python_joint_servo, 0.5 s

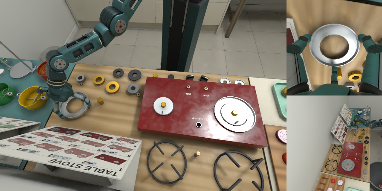R joints 8 49 44 13 -55 159, 688 -69 32, 0 0 -100, -99 -15 0, 133, tips 0 -75 154, 65 38 153, -65 38 153. Torso joints 709. Base. Camera 680 435 654, -33 -38 -87, -65 75 -8
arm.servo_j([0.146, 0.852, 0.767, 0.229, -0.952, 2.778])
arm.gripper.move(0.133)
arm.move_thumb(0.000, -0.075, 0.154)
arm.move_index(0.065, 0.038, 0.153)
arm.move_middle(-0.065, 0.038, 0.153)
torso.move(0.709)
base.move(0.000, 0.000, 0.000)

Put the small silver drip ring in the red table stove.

arm.servo_j([0.024, 0.703, 1.393, 0.208, -1.429, 2.854])
arm.gripper.move(0.119)
arm.move_thumb(0.000, -0.063, 0.155)
arm.move_index(0.046, 0.026, 0.155)
arm.move_middle(-0.046, 0.026, 0.155)
